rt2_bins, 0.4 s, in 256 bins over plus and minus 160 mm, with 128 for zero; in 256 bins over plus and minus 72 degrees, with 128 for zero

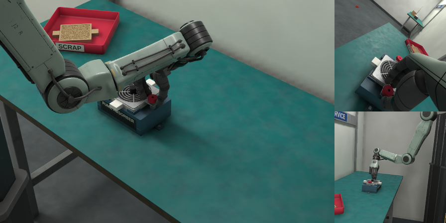R 434 -254 102, 0 0 -100, 48 88 0, 32, tips 19 31 149, 31 81 150, 8 82 150, -13 48 79. Base. Camera -693 -530 992, 76 16 -63, 21 -98 1

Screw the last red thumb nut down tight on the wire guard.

0 127 128 128 128 128 108 211 128 133 128 128 122 128 128 122 128 128 128 128 128 128 128
